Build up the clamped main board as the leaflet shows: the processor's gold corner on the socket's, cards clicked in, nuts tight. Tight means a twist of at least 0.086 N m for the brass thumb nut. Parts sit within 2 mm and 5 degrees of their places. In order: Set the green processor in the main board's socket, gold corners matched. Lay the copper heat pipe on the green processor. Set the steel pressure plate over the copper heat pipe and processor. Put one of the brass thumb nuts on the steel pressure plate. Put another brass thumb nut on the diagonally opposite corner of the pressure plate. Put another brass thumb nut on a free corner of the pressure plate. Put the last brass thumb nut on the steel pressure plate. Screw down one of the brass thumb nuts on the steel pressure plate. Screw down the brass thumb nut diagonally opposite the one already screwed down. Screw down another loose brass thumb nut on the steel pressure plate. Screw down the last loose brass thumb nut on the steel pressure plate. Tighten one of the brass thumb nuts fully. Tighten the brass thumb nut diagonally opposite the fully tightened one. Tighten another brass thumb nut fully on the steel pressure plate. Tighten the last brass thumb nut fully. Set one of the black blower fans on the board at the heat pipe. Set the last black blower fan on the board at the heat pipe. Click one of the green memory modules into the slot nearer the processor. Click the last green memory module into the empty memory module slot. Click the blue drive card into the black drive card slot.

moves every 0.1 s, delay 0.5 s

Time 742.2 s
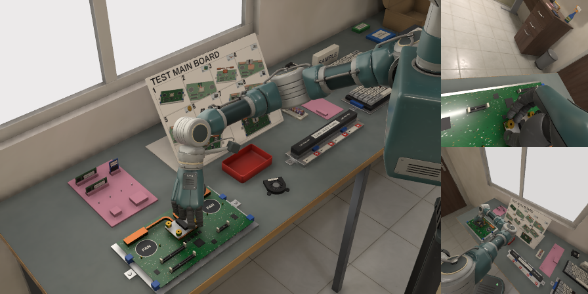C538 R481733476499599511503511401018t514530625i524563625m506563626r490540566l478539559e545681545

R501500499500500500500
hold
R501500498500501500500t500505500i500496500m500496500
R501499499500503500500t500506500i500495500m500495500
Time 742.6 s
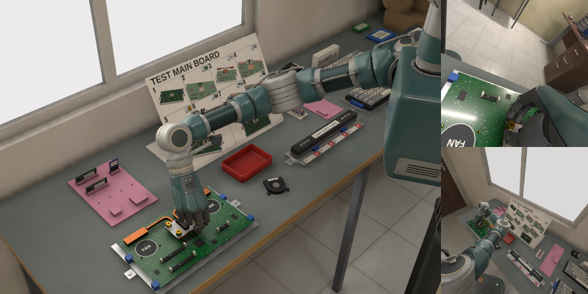C538 R481734476496599510542511410017t515530625i524563625m506563626r490540566l478539559e539678535

R500499499500508500500t500506500i500495500m500494500
R500500498500517501500t500503499i499500500m500498499
R500500498500527501500t501507497i499499499m500496497r500500498l501500499
R499500499500539500500t502513495i499497498m499494496r500500497l501500497
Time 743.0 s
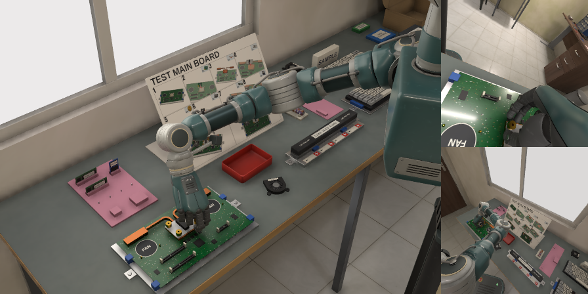C538 R481734476496599510542511410017t515531625i524562625m506563626r490540566l478539559e539678535

R498500499500548500500t502516495i499495498m499491496r500500497e519509526
R498500499500551501500r500500497l501500497
R496501500501552502500t502515495r500500497l501501498
R494501502501552501500m498487495r500500497l501501498
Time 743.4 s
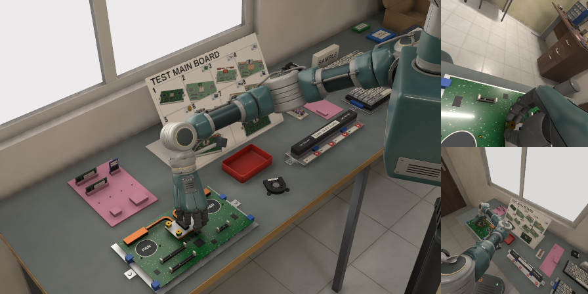C538 R481734475497599510526511404012t514532625i524558625m507562627r490540566l478539559e540679538

R492501505501552501500r500500497l500500498
R492501509502553501500t499502499i500501500m497491496r500500497l500500498
R493500511502552502500t499494502i501503501m497495498l500500498
R493500513502535502500r500501499l500501499
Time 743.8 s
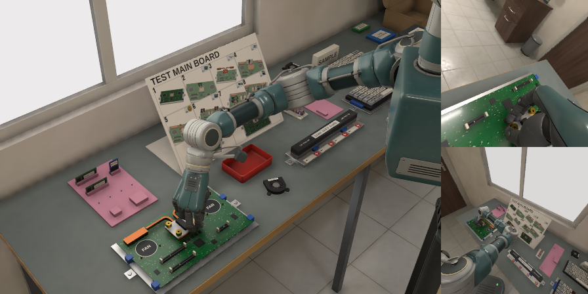C538 R483734474503600509461509408007t516537624i522554623m508566627r490540562l479539556e548683547

R498503508502515500500t498500501i500499500m499498500r499502500l500501501
Rt496506498i499495499m499495498l500501500
Rr500501499
hold
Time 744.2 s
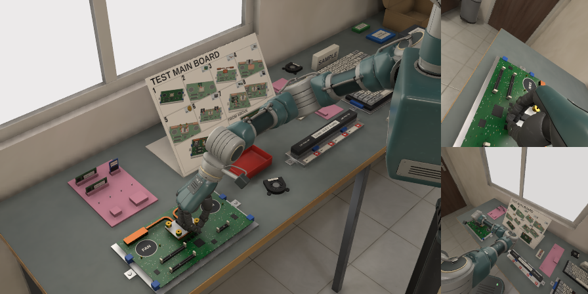C538 R482734471508600503411508456000t516545621i523556624m509559625r490540559l479540553e553690547

R500502504501497500500t494500500i500499500m500498499r500500501l500500501
R500502504501492500500t493492502i500504500m500502500r500500503l501498503
R501498504502479499500t493487503i501506501m500505501r500499504l501498505
R501495503502465499500t492487503i501506501m500506501r500497504l500499503
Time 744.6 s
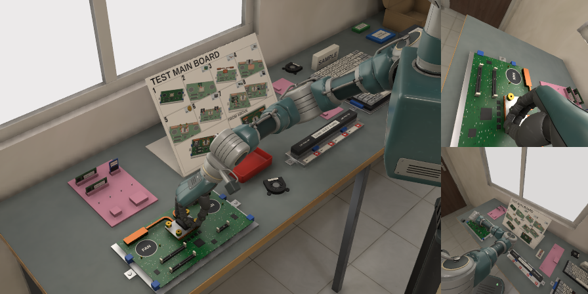C538 R481733474507600502403507477000t522544622i523556624m506557624r490542559l478541553e554693545

R501496503501456500500t491487502m500504501r500498504l500500502
R501499501500452500500t493492501l500500502
R502499499500450500500t499498500
R501499497500449500500t501502500r500501501l500500502
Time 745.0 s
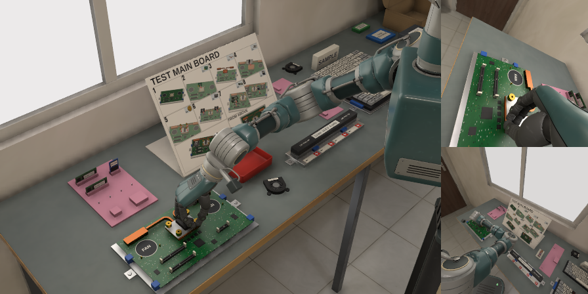C538 R481733474507600503405507470001t522543622i523558625m506558624r490542560l479540554e554692545

R501501498500450500500r500501501
R501503498500450500500t501502500
R502504498500450500500t501501500
R502504499500454500500
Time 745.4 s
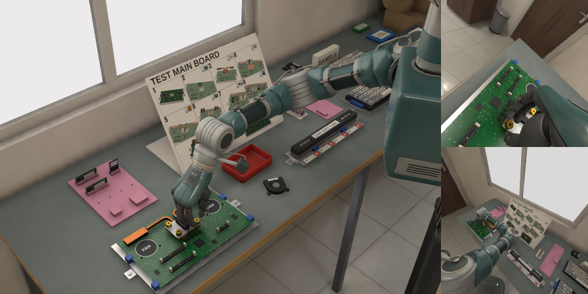C538 R481732476504600508440509420020t513528625i524562626m506563625r490539565l479539558e551685550

R501502499500470500500
hold
R501500500
hold
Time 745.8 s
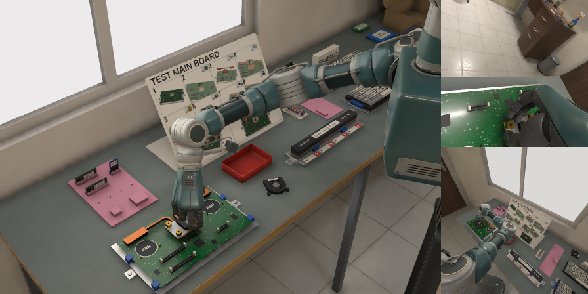C538 R481733475498599510508510401017t514531625i524563626m506563625r490540566l478539559e544680544

hold
R501500499
R501500499500501500500t500506500i500494500m500495500
R501500499500504500500
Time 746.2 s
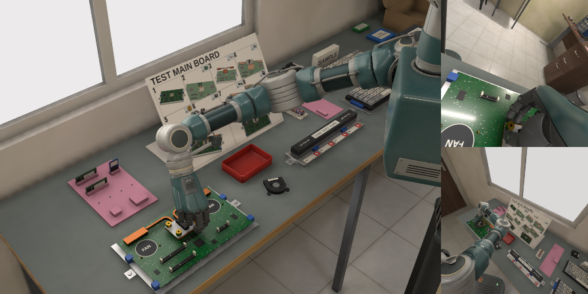C538 R481734475495599509542510410017t515531625i524563626m506563625r490540566l478539559e538677535

R501499499500511500500t500501500i500494500m500495500
R501500499500519500500t500504498i499498499m500498499
R500500499501530500500t501510497i499497499m500496498r500500499l501500499
R499501500501543500500t502516495i499496497m500493496r500500497l501500497
R499500500500550501500t503517495i499495498m499490496e520508528
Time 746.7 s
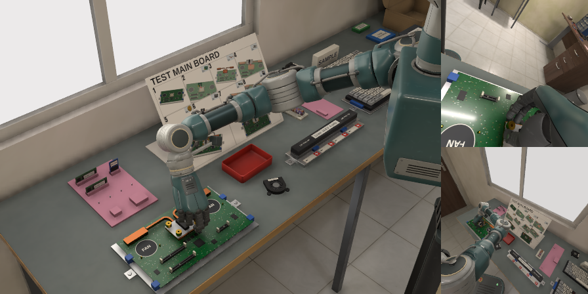C538 R481734475495599509541510409013t515532625i524560626m506561626r490540566l478539559e538677536

R498501501500552501500r500500497l501500497
R496501501501552501500r500500497l501500498
R493502503501552501500r500500497l500500498
R492502506501553502500i500499500r500500497l500500498
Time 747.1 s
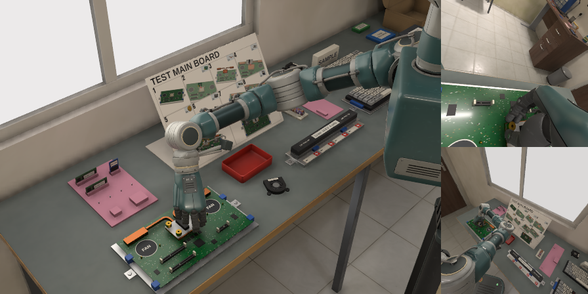C538 R481734475499599511509511401012t513533625i523555625m507564627r490540565l479539559e542680541

R493501510502554501500m497489495r500500497l500500498
R493501513503548501500t501506498i499496499m497489495l500501498
R493501514503529501500r500501498l500501498
hold
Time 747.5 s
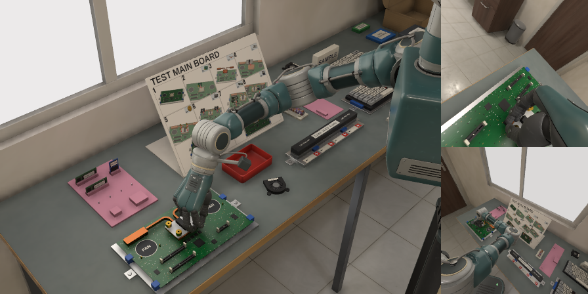C538 R483734473506600508441509420001t516542622i523552624m508565627r490540561l479539555e549683550

R501503507502502500500l500501499
Rt496506498m500495498r499501499
Rt496505498i499495498m500496498
R501503506502497499500t495498500i500499499m500499499r500500502l500500501
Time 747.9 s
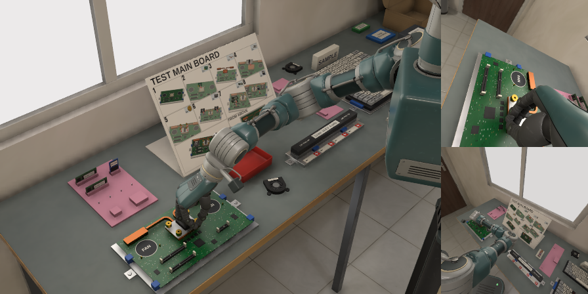C538 R481733473507600502404508474000t519545622i523554625m506558624r491540558l479540553e553690546

R501502506502489499500t495490502i500505500m500504501r500499506l501498506
R501498506502475500500t494486503i500507500m500505501l500499504
R501495505501462500500t493484503m500505501l500499503
R501497504501454499500t491484503r500500502l500500502
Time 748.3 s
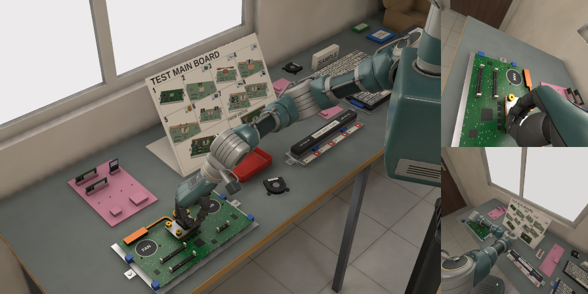C538 R480733473507600502403507477000t521545622i523555625m506557624r490541557l478541551e553691545

R502499500501451499500t494490501m500501500r500500502
R502499498500450500500t499499500r500500502
R501500497500450500500t501503500r500500502l500500502
R501502498500450500500t502504500r500500502
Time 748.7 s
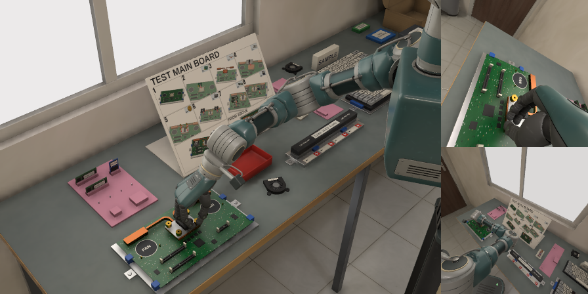C538 R481733474506600505411508455007t520539623i523561625m506561625r490540562l478540556e553689548

R501503499500450500500
R502504499500450500500
R502504499499458500500
R502502499500476500500
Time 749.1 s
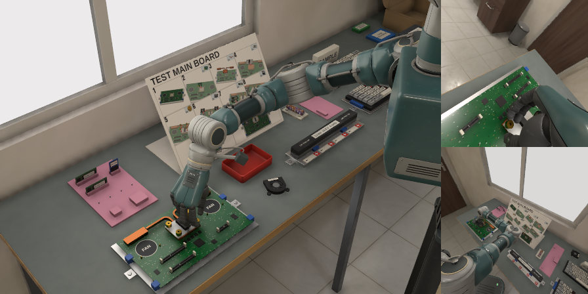C538 R481732476503599510461510409020t513528624i524562625m506563625r490540564l478539558e549681551

R501500500
hold
R501500500500500500500
hold
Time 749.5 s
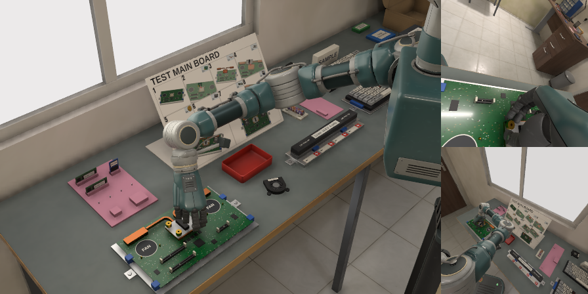C538 R481734475496599510530511405017t515531625i524562625m506563625r490540566l478539559e541678540

hold
R501500498500503500500t500505500i500496500m500496500
R501500498500507500500m500495500
R500500499500515500500t500503500i500496500m500495500
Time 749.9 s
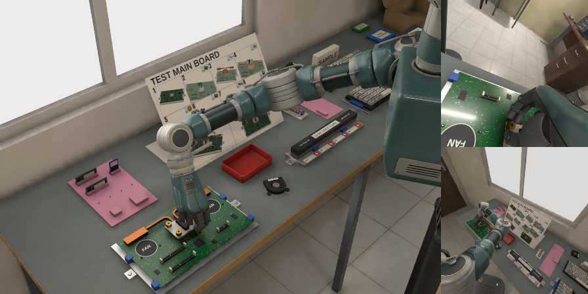C538 R481734476495599510542511410017t515531625i524562625m506563625r490540566l478539559e538676536

R500500499500524500500t501503499i500501500m500499500l501500500
R499501499501537500500t501508497i500499499m499497498r500500499
R499501499500547500500t502513496i499497498m499493496r500500497l501500497e519507527
R498501500500552501500t503517494i499494498m499490495
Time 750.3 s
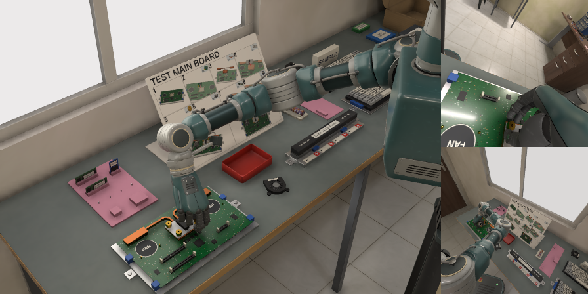C538 R481734475495599510540511409013t515532625i524561625m506561625r490540566l478539559e538677536

R496501501500552501500t503517495r500500497e521516516
R495501502501552501500r500500497l500500498e520522506
R493501504501553501500r500500497l500500498e516521499
R492501507502554501500t500508497m497488496r500500497l500501498e511519493
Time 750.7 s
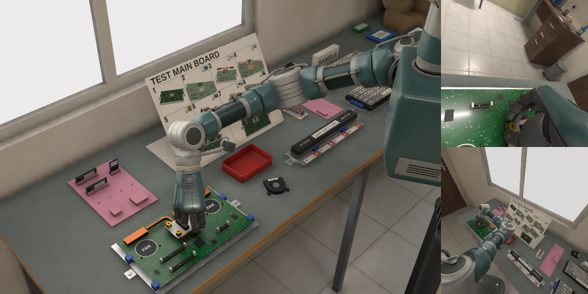C538 R481734475500599511500511401014t513532625i523559625m507564627r490540566l479539559e542680542

R492500511503553501500t500498501i500502501m497492498r500500497l501501498
R493500513503538502500t500494502i501503501m496495498l500501498
R497502509502518501500t499496502i500502501m498500501r500501499
R500503506t496502499i500498499m499496498r500502500
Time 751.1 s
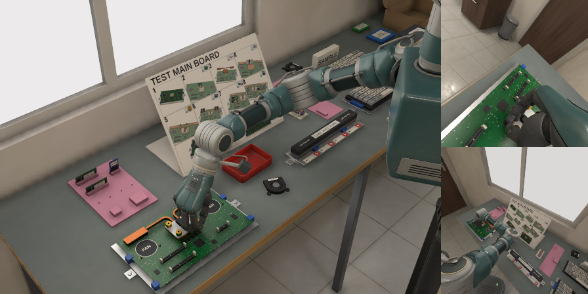C538 R483734473506600506434509425001t516543622i523554623m509565626r490540562l479539556e551686549

Rt494507497i499495499m500494498r500502499
Rt494507497l500501499
R500502504501498500500t494503499i500498500m500497499r499500500l500500501
R500502504501494500500t493494501i500503500m500501500r500498503l501498503
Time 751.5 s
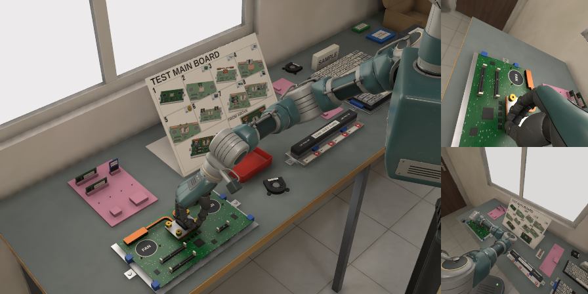C538 R481734474507600502403507476000t522542622i523557624m506558624r490540559l479541553e554693545

R501498504501485499500t492488503i501506501m500505501r500498507l501497504
R501493504502474499500t492487503i500506501m500506501r500500505l500499505
R499490505501465500500t491487503r500500504l500500504
R496490505501460500500t494492501i500502500r500500502
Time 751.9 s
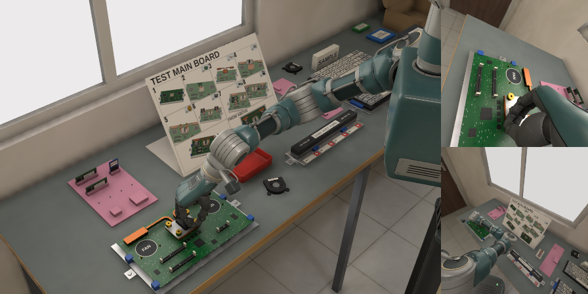C538 R480734474507600502403507477000t523544621i523556625m506557625r490542558l478541552e554693544

R493493508500459500500t499498500r500500502
R490497510500458500500t501502500
R489499512500459500500
R489499512500459500500t501502500
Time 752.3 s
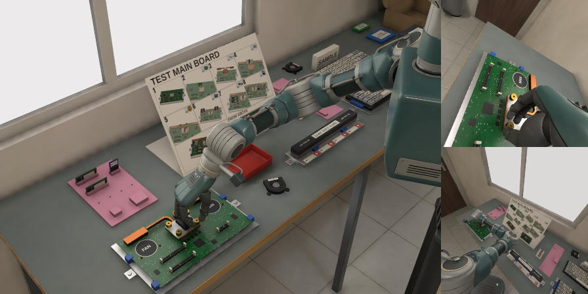C538 R481732475507600505412509453014t517533624i523561625m506562625r490540564l479539557e553690547

R493499508500459500500
R498499503500458500500
R501501499500458500500
R502504498500460500500
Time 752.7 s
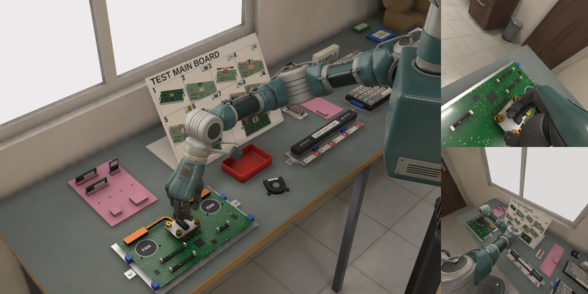C538 R477730480503600509453510412018t514530625i524563625m506563626r490540566l479539559e549682550

R501508499500472500500
R501512499
R501509500
hold
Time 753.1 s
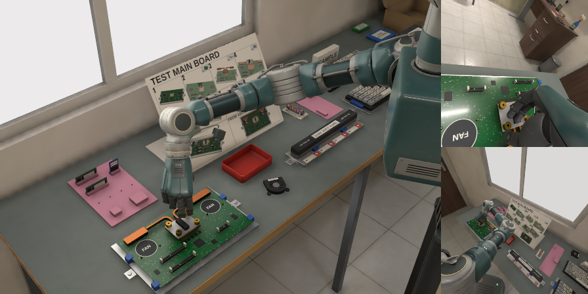C538 R474730483498599510511510401017t515531625i524563625m506563626r490540566l479539559e542677543

hold
R501500499
Rt500503500i500499500m500498500
R501500499500502500500t500506500i500495500m500494500
